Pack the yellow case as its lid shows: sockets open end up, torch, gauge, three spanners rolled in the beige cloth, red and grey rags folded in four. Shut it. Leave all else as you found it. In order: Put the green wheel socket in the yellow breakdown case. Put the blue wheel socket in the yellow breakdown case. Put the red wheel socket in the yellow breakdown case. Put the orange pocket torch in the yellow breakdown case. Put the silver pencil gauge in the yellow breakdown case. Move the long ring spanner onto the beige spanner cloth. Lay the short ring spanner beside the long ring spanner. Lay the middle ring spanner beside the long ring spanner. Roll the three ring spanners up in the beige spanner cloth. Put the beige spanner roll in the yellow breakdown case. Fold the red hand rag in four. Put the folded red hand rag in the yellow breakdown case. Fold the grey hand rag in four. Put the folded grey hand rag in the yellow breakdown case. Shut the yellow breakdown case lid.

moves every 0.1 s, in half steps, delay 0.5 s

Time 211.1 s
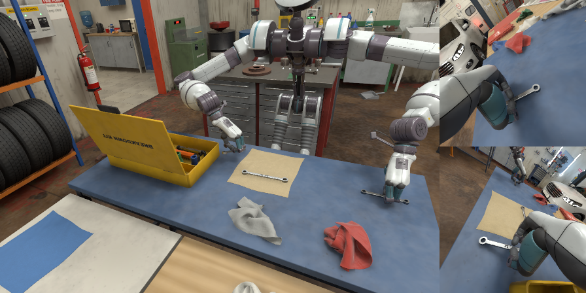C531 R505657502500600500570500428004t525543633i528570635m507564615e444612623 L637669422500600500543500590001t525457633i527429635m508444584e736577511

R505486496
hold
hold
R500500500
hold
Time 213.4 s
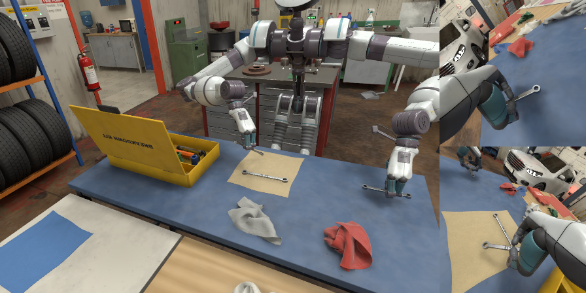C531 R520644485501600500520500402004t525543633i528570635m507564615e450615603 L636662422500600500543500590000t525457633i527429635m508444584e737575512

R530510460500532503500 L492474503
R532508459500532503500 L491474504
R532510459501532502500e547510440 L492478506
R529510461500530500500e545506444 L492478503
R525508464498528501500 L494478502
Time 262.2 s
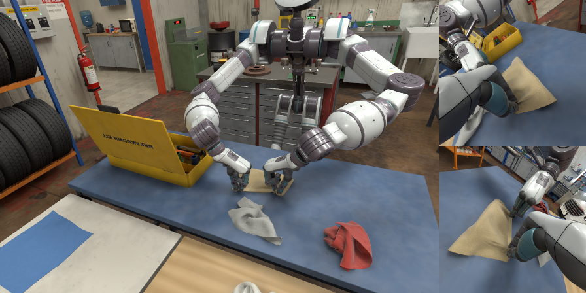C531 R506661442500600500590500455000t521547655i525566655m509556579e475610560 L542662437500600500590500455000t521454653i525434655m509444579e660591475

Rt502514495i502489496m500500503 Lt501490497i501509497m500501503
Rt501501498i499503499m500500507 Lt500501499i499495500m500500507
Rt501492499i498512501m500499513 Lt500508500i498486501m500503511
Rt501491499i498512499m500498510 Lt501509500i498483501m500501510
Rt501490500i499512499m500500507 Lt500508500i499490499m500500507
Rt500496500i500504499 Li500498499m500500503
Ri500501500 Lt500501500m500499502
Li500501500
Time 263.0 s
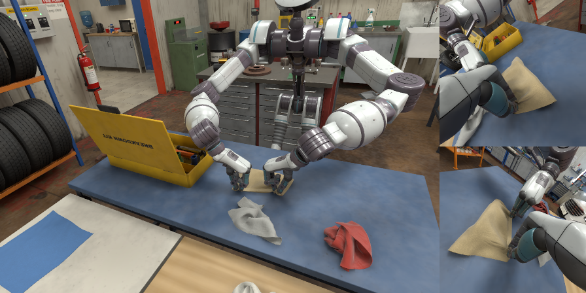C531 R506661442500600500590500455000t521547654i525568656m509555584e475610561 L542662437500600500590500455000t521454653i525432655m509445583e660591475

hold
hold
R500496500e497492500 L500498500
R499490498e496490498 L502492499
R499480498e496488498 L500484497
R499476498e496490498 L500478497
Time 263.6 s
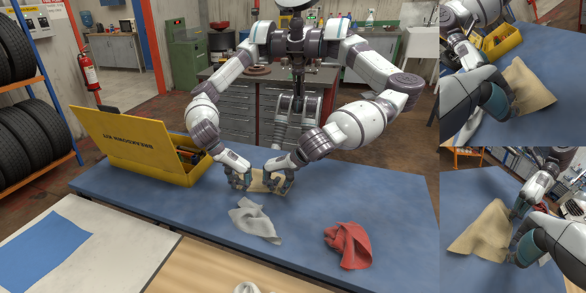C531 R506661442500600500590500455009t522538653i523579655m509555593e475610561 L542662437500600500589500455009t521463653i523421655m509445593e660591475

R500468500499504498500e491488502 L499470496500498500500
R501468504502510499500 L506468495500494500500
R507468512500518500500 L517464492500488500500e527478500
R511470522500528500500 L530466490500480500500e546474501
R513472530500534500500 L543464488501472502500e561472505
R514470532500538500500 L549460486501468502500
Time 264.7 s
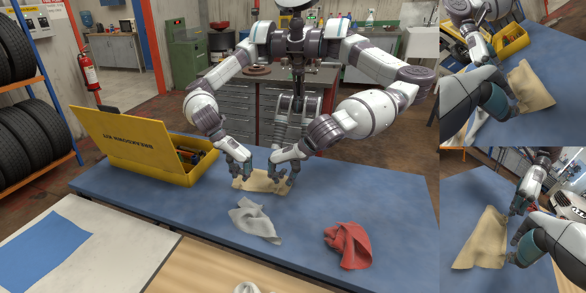C531 R507650445500600500580501439009t522538653i523579655m509555593e467607567 L547651434500600500595500468009t521462653i523421655m509445593e669584475

R525490524502538499500 L548484484501466502500e552476516
R528498521500540500500e491500514 L545490484501466502500
R529500519500540500500e496500508 L546492481500464500500
R530498517500538500500 L544490482500464500500
R530502520503538500500 L542494483500464500500
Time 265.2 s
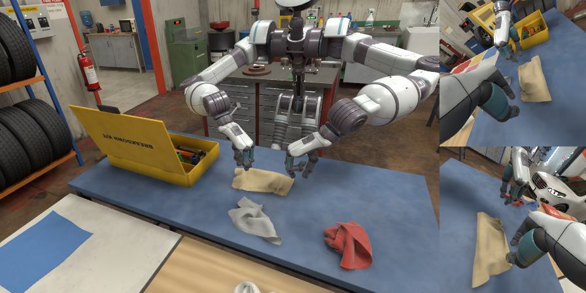C531 R512642454500600499551500414009t522538653i523579655m509555593e457607580 L562640430500600500600500502009t521462653i523421655m509445593e689575480

R530502520501538502500 L544492482499464498500
R530500517500540500500 L542492483499466498500
R530500517500540500500 L544492482500466500500
R530498517501538502500 L542492483500466500500
R528500517501536502500 L541492485500466500500
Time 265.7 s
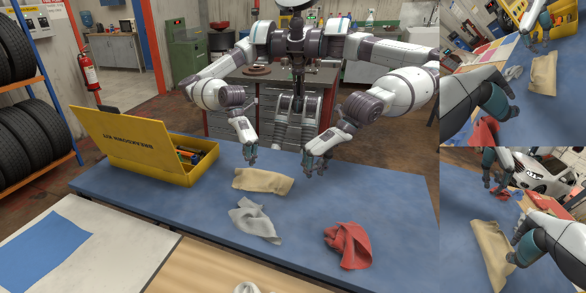C531 R518641459500600500522500402009t522538653i523579655m509555593e456607582 L572638426500600500595500530009t521462653i523421655m509445593e698571483

R526500515501534502500e518506477 L536494485499470498500
R520500513501526502500 L527496490499478498500
R512498509501516502500 L515496494500488500500
R505502504 L508500497500494500500
R501502502500502500500 L502500499
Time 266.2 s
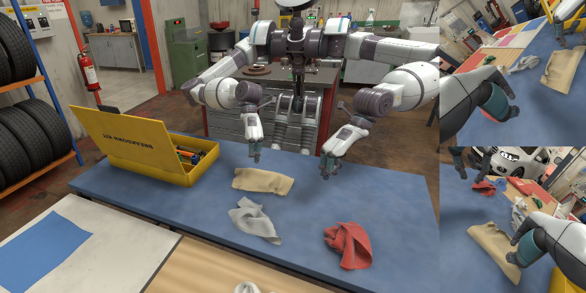C531 R527641464501600500484500401009t522538653i523579655m509555593e461612579 L584636421500600500580500560009t521462653i523421655m509445593e708569488

hold
hold
hold
Rt500495501i500507502m499500504
Rt499479503i501524503m499502523
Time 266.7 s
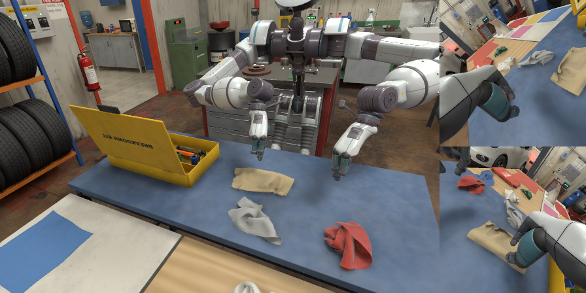C531 R530641467500600500468500405009t522538653i523579655m509555593e463613576 L589635419500600500570500571009t521462653i523421655m509445593e710569490

Rt500466502i503537501m497527550
Rt500456498i505538498m497566555
Rt501468496i505525497m498564536
Rt500480496i504515497m500544511
Rm501521500
hold
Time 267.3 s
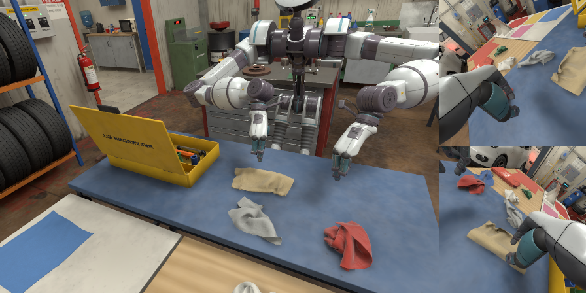C531 R530641467500600500468500405028t521526656i524594658m508554608e463613576 L589635419500600500570500571009t521462653i523421655m509445593e710569490

Rm500507500
Rt500502501i500499500m500498500
R502502499t500505502i500496501m500493500
R502506496t500508502i500493500m500489500
R504510495500502500500t500510501i500493499m500489500
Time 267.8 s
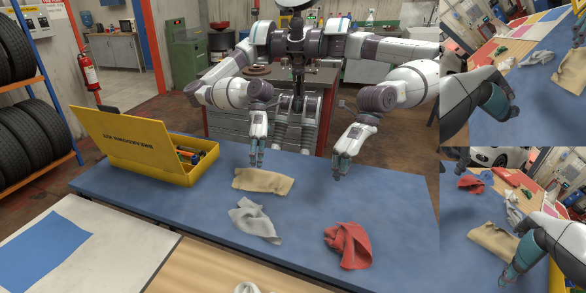C531 R530641467500600500468500405119t521486652i530627654m506624655e463613576 L589635419500600500570500571009t521462653i523421655m509445593e710569490

R502514493t500511500m500489500
R504516492t500510500i500495499m500489500
R504516492500502500500t500509500i500493500m500489500
R504516492t500509500i500490500m500489500
R504516492500502500500t500510500i500489500m500495500
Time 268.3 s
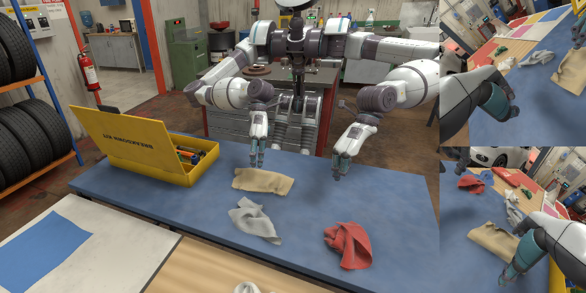C531 R530642466500600500468500405108t521492653i530619656m506621655e464613576 L589635419500600500570500571009t521462653i523421655m509445593e710569490

R506516491500502500500t500509500i500490500m500495500
R506516491t500502500i500496500m500496500
R504518492500502500500t500502500i500497500
R504518492t500502500
R505518494500502500500
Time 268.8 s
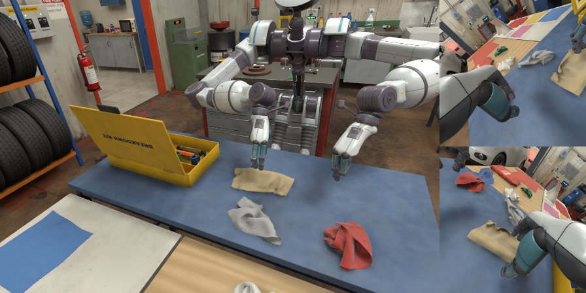C531 R531646464500600500466500406078t522508654i530607655m506604655e465616575 L589635419500600500570500571009t521462653i523421655m509445593e710569490

R505516494t500500499i500499500
R504518495t500505499i500495499m500498499
R502518496498502501500t500500499i500499500m500500499e502502499
R500518500t500501500i500501500m500501500 Le500492500
R500518500
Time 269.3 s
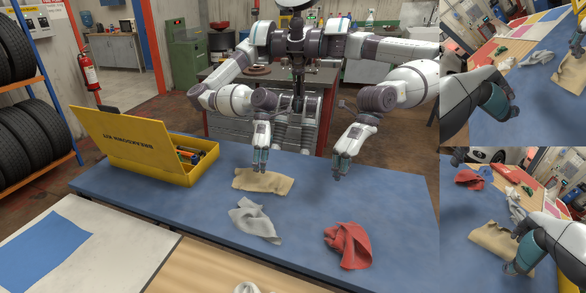C531 R533650462500600500465500406065t522514654i530600655m506599655e468618573 L589635419500600500570500571009t521462653i523421655m509445593e710569490

R500518500
R500520500
R500518500
R500520500
R500520500
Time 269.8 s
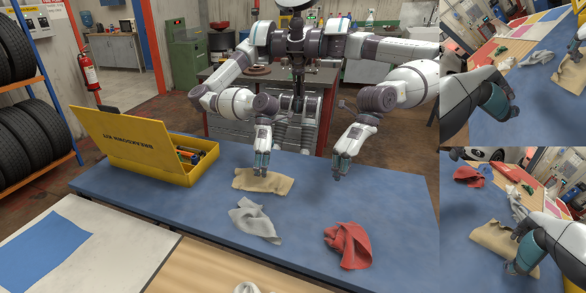C531 R533655461500600500464500407063t522516653i529599655m506599654e468619573 L589635419500600500570500571009t521462653i523421655m509445593e710567490

R500518500
R500512500
R500508500
hold
hold
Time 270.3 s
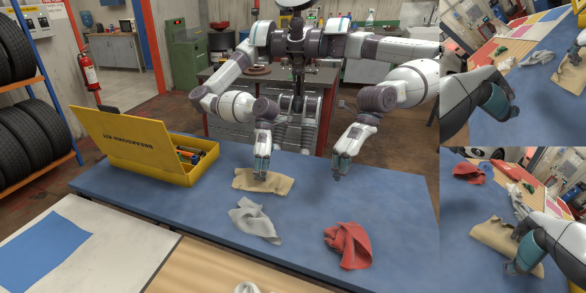C531 R533660461500600500464500407063t522516653i530599655m506600654e469621575 L589635419500600500570500571009t521462653i523421655m509445593e710568490

hold
hold
R500502500t500504500i500497500m500496500
R499504498t500505500i500495500m500495500
Rt500505500m500495500
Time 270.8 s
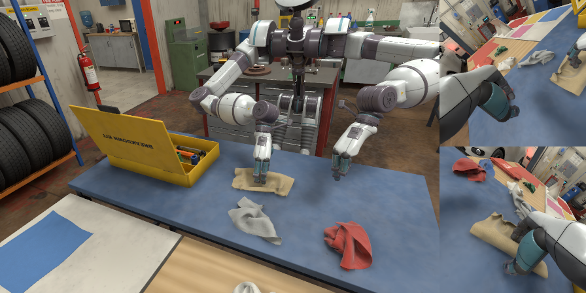C531 R533662461500600500464500407063t522516653i530599655m506600654e469622575 L589635419500600500570500571009t521462653i523421655m509445593e710568490

Rt500504500i500495500m500495500
Rt500504500i500495500m500495500
Ri500495500m500495500
Rt500503500i500495500m500495500
Rt500503500i500495500m500495500
Rt500504500i500495500m500495500
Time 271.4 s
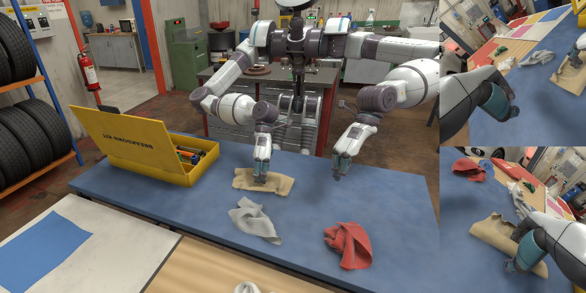C531 R533662461500600499464499407054t522521653i529595655m506595654e470622575 L589635419500600500570500571009t521462653i523421655m509445593e710568490

Ri500495500m500495500
Rt499504500i500495500m500495500
Rt499504500i500495500m500495500
Rt500504500i500495500m500495500
Rt500504500i501495500m500495500
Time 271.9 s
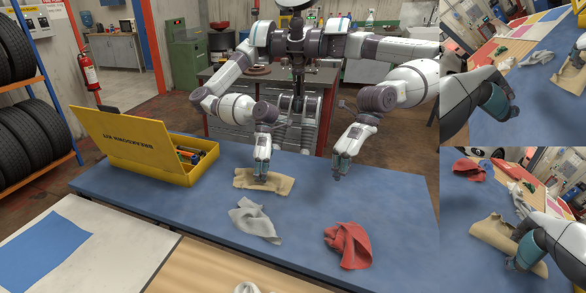C531 R533663461500600499464499407042t522525653i529588655m506587654e469622575 L589635419500600500570500571009t521462653i523421655m509445593e710568490

Rt500504500i501495500m500495500
Rt500504500i500495500m500495500
Rt500504500i500495500m500495500
Rt500505500i500495500m500495500
Rt500505500i500495500m500495500
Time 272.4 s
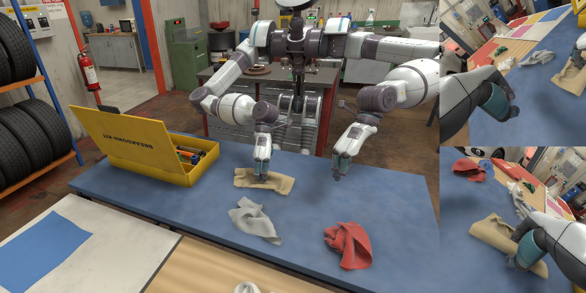C531 R533662461500600499464499407028t521531653i530580655m506579654e469622575 L589635419500600500570500571009t521462653i523421655m509445593e710568490

Rt500505500i500494500m500495500
Rt500505500i500494500m500495500
Rt500504499i500497499m500494499
Rt500502499m500493499
Rt500510498i500492498m500496498
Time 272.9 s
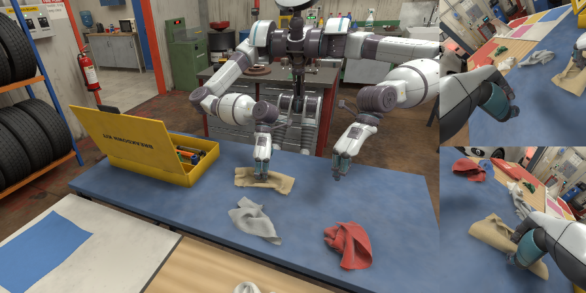C531 R533662461500600499464499407016t522537653i530574655m506572655e469622575 L589635419500600500570500571009t521462653i523421655m509445593e710568490

Rt501520495i499487496m500494497
Rt502529491i499482493m500492495
Rt502529491i499481493
hold
hold
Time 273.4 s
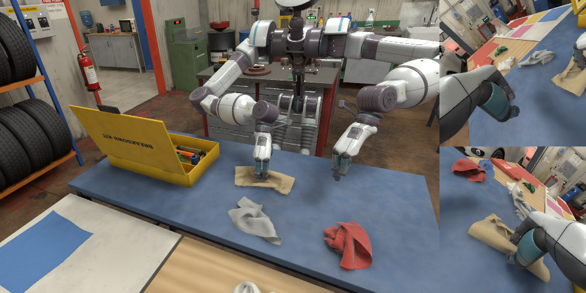C531 R533662461500600499464499407014t521535654i530571655m506568656e469622575 L589635419500600500570500571009t521462653i523421655m509445593e710568490

hold
R500502500m501490496
R500500500
R499494498t503529491
R500488497m501490495
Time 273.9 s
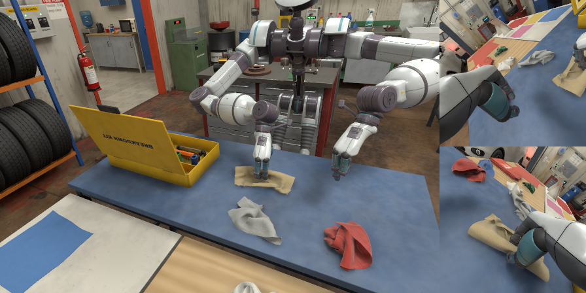C531 R533662461500600499463499407013t521537654i530570656m505569655e469622575 L589635419500600500570500571009t521462653i523421655m509445593e710568490

R499482496
R499480496m501489495
R498478497
R499478498
R498476497e494484492
R498474497
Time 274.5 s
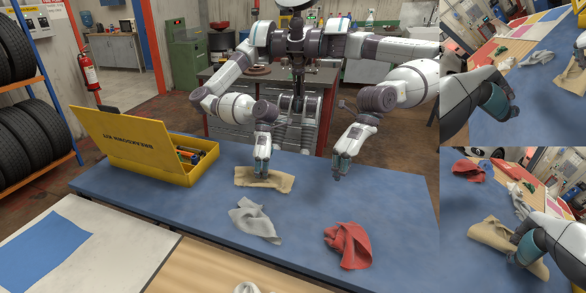C531 R533660460500600500463500407013t521537654i530569656m506570656e470622574 L589635419500600500570500571009t521462653i523421655m509445593e710568490

R495472494i499481492
R496468491502502499500
R496466491
R496466491500504500500
R496466491
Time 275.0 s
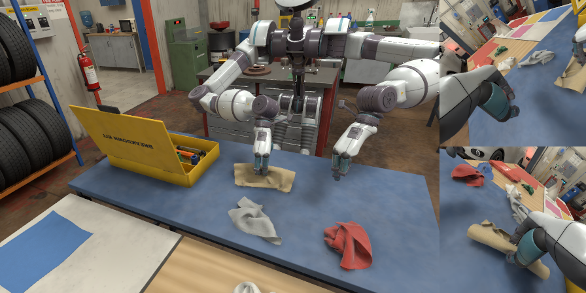C531 R532655460500600500463500407013t521537654i530569656m506570656e469619573 L589635419500600500570500571009t521462653i523421655m509445593e710568490

R496466491 L500500500
R496466491500502500500
R496470491500504500500e500480487
R497476492
R499484496
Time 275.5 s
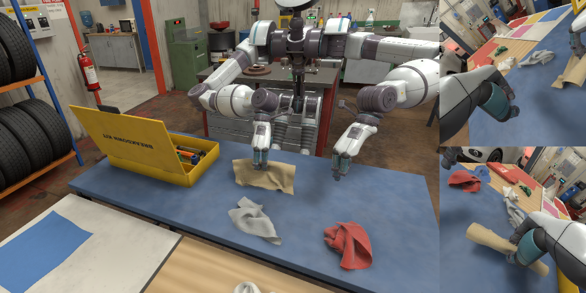C531 R531648458500600500462500408012t521537654i531569655m506570656e469616571 L589635419500600500570500571009t521462653i523421655m509445593e710568490

hold
R500496500
hold
hold
hold
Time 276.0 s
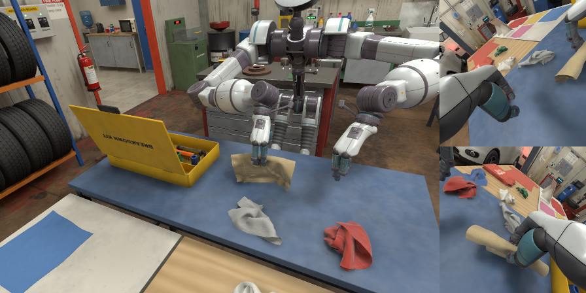C531 R530641455500600500460500408013t521537654i531569655m506570656e469612568 L589635419500600500570500571009t521462653i523421655m509445593e710568490

hold
hold
hold
hold
hold
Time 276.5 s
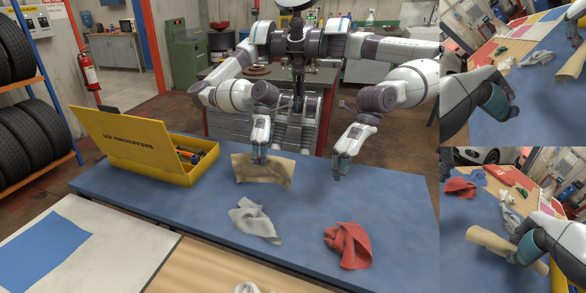C531 R530640455500600500460500408012t521537654i531569655m506570656e469612567 L589635419500600500570500571009t521462653i523421655m509445593e710568490

hold
R497492500
R493486500500502500500
R487474500
R483466500500502500500
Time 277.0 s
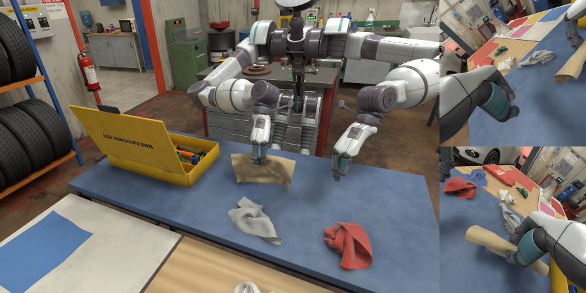C531 R530640455500600500460500408012t521537654i531569655m506570656e469612567 L589635419500600500570500571009t521462653i523421655m509445593e710568490

R479456498500502500500
R476456498500504500500
R472456499
R465462503501502502500e483474508
R449468508501502502500e474476519
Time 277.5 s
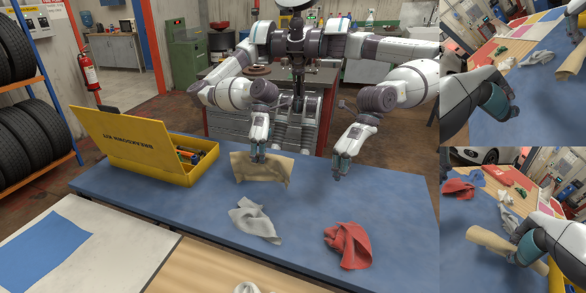C531 R528637455500600500459500409012t521537654i531569655m506570656e469611567 L589635419500600500570500571009t521462653i523421655m509445593e710568490

R435474513500502500500e467482532
R424482519e464488542
R421482521500502500500e462488546
R419484522e463488547
R420486520500502500500e466488548
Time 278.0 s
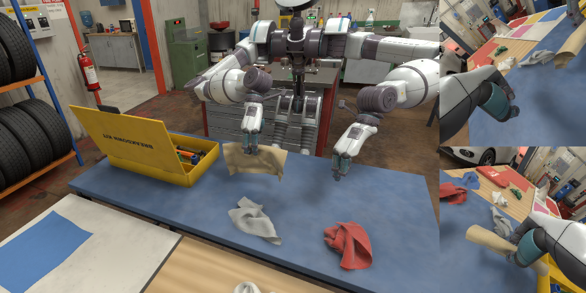C531 R521627455500600500457500410012t521537654i531569655m506570656e466606568 L589635419500600500570500571009t521462653i523421655m509445593e710568490

R420484520e467486547
R419486522e469488548
R420490527e470492550
R420494530500502500500e472492553
R421498531e473492555
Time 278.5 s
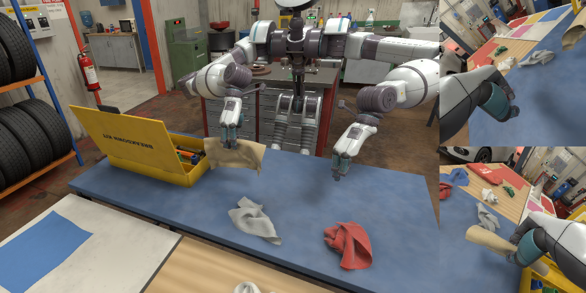C531 R500622461500600500456500410012t520537654i531569655m506570656e455601580 L589635419500600500570500571009t521462653i523421655m509445593e710568490

R422498533e473492555
R422500533e475492556
R422502533e478492554
R422498533500502500500e479490553
R422502533e481492552
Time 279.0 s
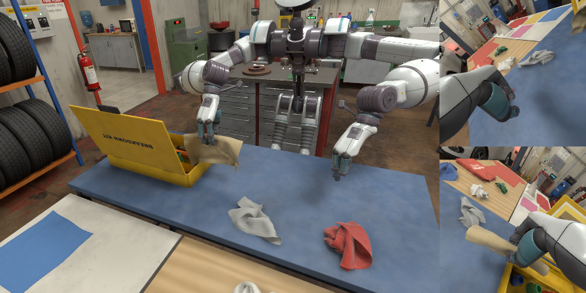C531 R479620468500600500455500411012t520537654i531569655m506570656e448599594 L589635419500600500570500571009t521462653i523421655m509445593e710568490

R422500533e483492550
R422498533e486492548
R423500534e487492547
R427502532500502500500e489490546
R434508529e490492540
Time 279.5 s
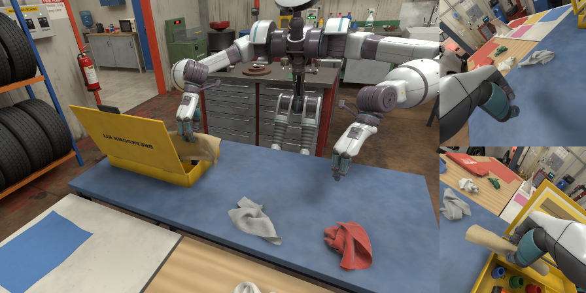C531 R461621475500600500454500411012t521537654i531569655m506570656e443597605 L589635419500600500570500571009t521462653i523421655m509445593e710568490

R443512525e492494533
R456518521
R462518516
R469524515
R472522513
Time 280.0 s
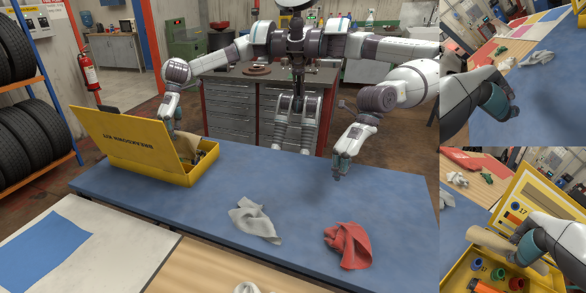C531 R440622484500600500453500412013t521537654i531569655m506570656e439595619 L589635419500600500570500571009t521462653i523421655m509445593e710568490

R480516510
R488508507
R495504504
hold
hold
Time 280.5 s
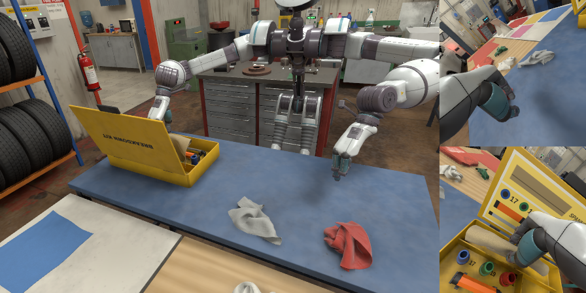C531 R430628489500600500453500412013t521537654i531569655m506570656e438595625 L589635419500600500570500571009t521462653i523421655m509445593e710568490

R500498500
hold
hold
hold
hold
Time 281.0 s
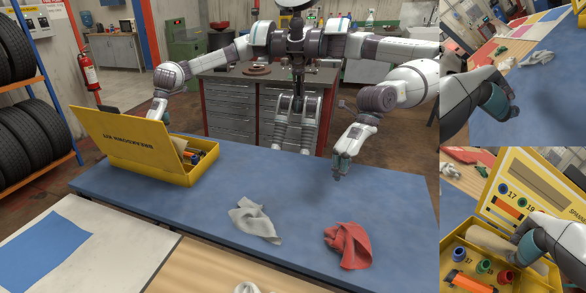C531 R429629489500600500453500412013t521537654i531569655m506570656e438596626 L589635419500600500570500571009t521462653i523421655m509445593e710568490

hold
hold
hold
hold
R500502500
R499504498
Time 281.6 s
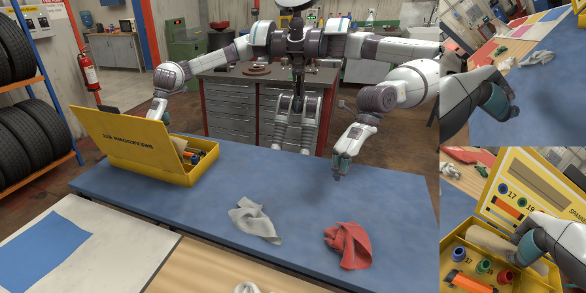C531 R428629489500600500453500412013t521537654i531569655m506570656e438596626 L589635419500600500570500571009t521462653i523421655m509445593e710568490

R499510496500502500500
R498516494
R498520494500502500500
R497520492500502500500
R498520494
R498522497500502500500
R499522498
R500524500
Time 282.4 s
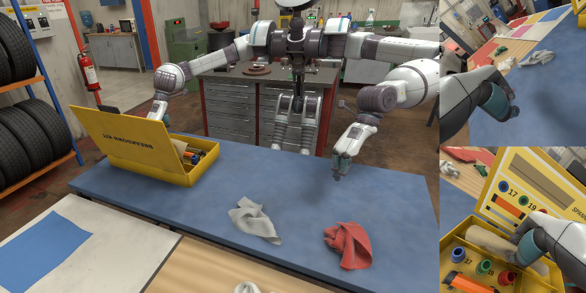C531 R428632489500600500453500412013t521537654i531569655m506570656e438597625 L589635419500600500570500571009t521462653i523421655m509445593e710568490

R500524500
R499522498498500501500
R498518494e502502499
R496518491498500501500e502502496
R493516488e502504493
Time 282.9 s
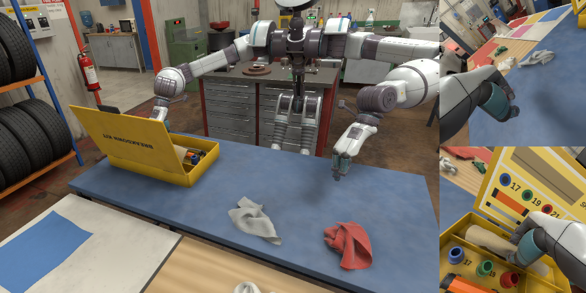C531 R428638487500600500451500413013t521537654i531569655m506570656e439600625 L589635419500600500570500571009t521462653i523421655m509445593e710568490

R495518486497500502500
R495516486
R493516488496500501500
R493518488494500502500
R496520491495500504500
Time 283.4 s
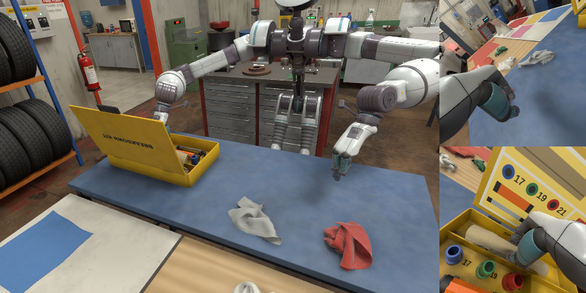C531 R427644486500600499451499413013t521537654i531569655m506570656e440601624 L589635419500600500570500571009t521462653i523421655m509445593e710568490

R497518492495500504500
R495516494494500502500
R498512494494500502500
R498508497
hold
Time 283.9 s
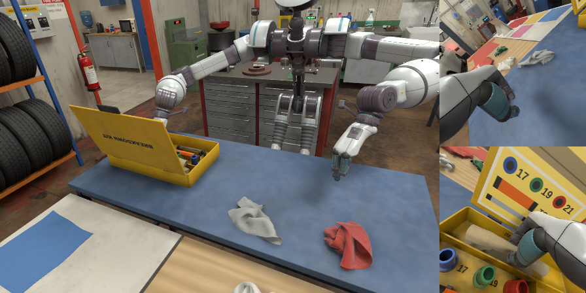C531 R425649482498600496451495413013t521537654i531569655m506570656e441603623 L589635419500600500570500571009t521462653i523421655m509445593e710568490

hold
R500498500
hold
hold
hold
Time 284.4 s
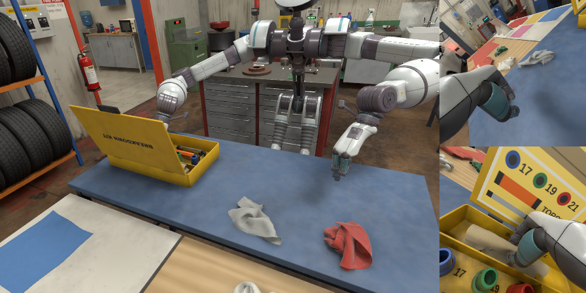C531 R424652481496600492452491413012t521537654i531569655m506570656e441606623 L589635419500600500570500571009t521462653i523421655m509445593e710568490

R500500500
R499502498
R499506498
R499510498
R498514497
R499514496
R499514496
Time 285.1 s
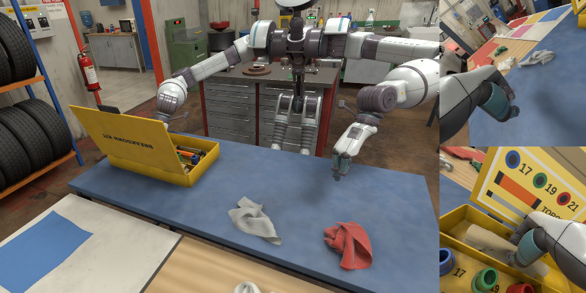C531 R424652481496600492452491413012t521537654i531569655m506570656e441606623 L589635419500600500570500571009t521462653i523421655m509445593e710568490

R499514496502500499500t503530490
hold
hold
hold
R496512495t502528491i498484493m501492495
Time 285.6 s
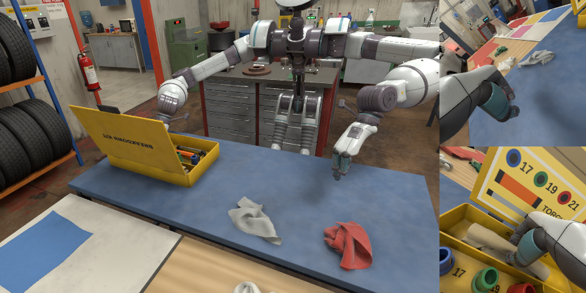C531 R424653481495599491451490413012t522536654i531569655m506568656e442607623 L590635419500600500570500571009t521462653i523421655m509445593e710568490

Rt501518495i499494497m500500498
Rt500506498i499505499m500506498
Rt499502499i500509500m500511500
R498512494i500509499m500510500
Rt498502499i500507499m500514502
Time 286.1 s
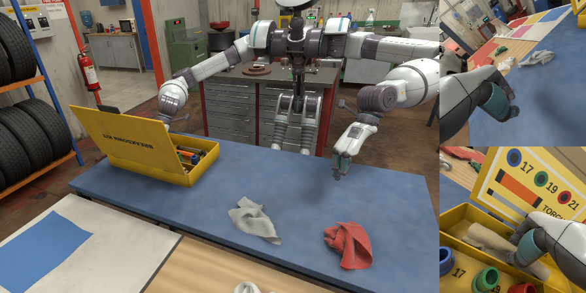C531 R424653481494599490451489413012t522536654i531569655m506568656e442607624 L590635419500600500570500571009t521462653i523421655m509445593e710568490

Rt499503499i500502500m500517503
Rm499519504
Rt499504499i500498501m499520506
Rt500502500m499522506
Rt500499500i500499500m499523506
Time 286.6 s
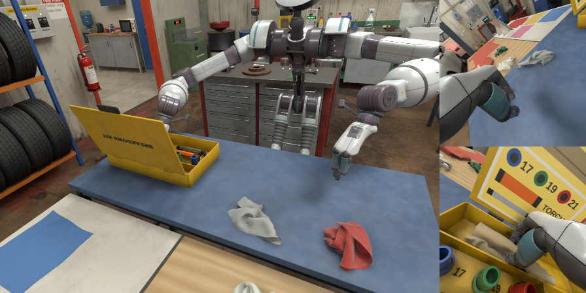C531 R424654481494599490451489414017t522536654i530578654m506567651e442607624 L590634420500600500570500571009t521462653i523421655m509445593e710568490

Rt500499500m499525506
Rm499524506
Rm500524506
Rt500498501m500525506
R494508489t500502501i500496500m500506503
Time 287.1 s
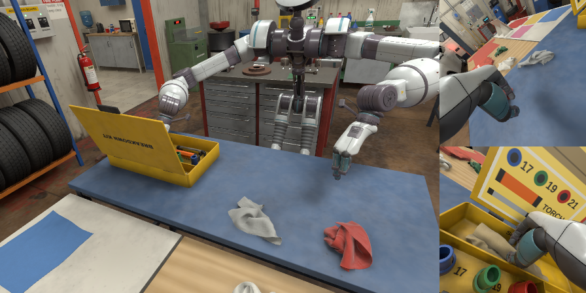C531 R425654481494599490451489414015t521539653i530578655m506570651e442607624 L590634420500600500570500571009t521462653i523421655m509445593e710568490

Rt500503500i500496499m500502501
R496506491t501513496i500490497m500497499
R499504496i500491497m500498499
R502502499t501508498i500495499
R503498500t500503500m500502501
R501492502t500502500
